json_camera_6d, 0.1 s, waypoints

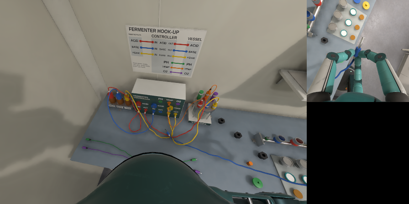R 675 317 387, 45 61 65, -22 78 -58, 9, tips 0 -18 154, 9 5 150, -9 5 150. Base. Camera 815, 0 -61 -79
{"arm": {"position": [0.675, 0.317, 0.387], "rotation": [0.867, -0.119, -0.483, -0.217, 0.783, -0.582], "gripper": 0.009, "thumb": [0.000, -0.018, 0.154], "index": [0.009, 0.005, 0.150], "middle": [-0.009, 0.005, 0.150]}, "base": [0.000, 0.000, 0.000]}

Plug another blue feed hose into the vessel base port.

{"arm": {"position": [0.713, 0.304, 0.360], "rotation": [0.795, -0.201, -0.572, -0.215, 0.788, -0.576], "gripper": 0.000, "thumb": [0.000, 0.000, 0.144], "index": [-0.003, -0.001, 0.142], "middle": [0.004, -0.002, 0.142]}, "base": [0.000, 0.000, 0.000]}
